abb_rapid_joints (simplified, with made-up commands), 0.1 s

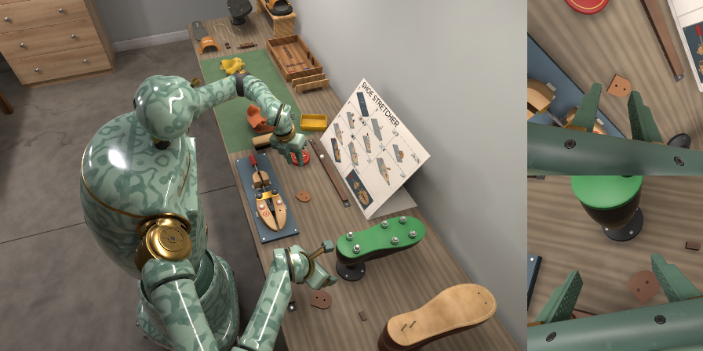R joints 68 75 -60 136 83 -74 -127, 474 -245 120, 50 29 -82, 50 -87 0, 84. L joints 91 42 -74 122 111 -116 -14, 487 146 135, 26 -6 -96, 74 -63 24, 33. Torso joints 229. Base. Camera 292 -664 1015, 7 66 -75, 99 -15 -4
T_ROB_R: MoveAbsJ [68.0,75.0,-60.1,136.3,83.3,-73.8,-126.7], v10, fine, tool0;
T_ROB_R: g_MoveTo 84.1;
T_ROB_L: MoveAbsJ [90.7,41.8,-74.1,121.8,111.1,-116.4,-14.1], v10, fine, tool0;
T_ROB_L: g_MoveTo 33.4;
Set_torso [228.8];
Set_base [0.0,0.0,0.0];

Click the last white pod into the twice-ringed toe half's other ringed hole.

T_ROB_R: MoveAbsJ [68.1,74.9,-60.2,136.2,83.3,-73.9,-126.6], v10, fine, tool0;
T_ROB_L: MoveAbsJ [89.7,43.2,-73.2,110.5,110.5,-114.0,-13.4], v500, fine, tool0;
T_ROB_L: g_MoveTo 38.4;
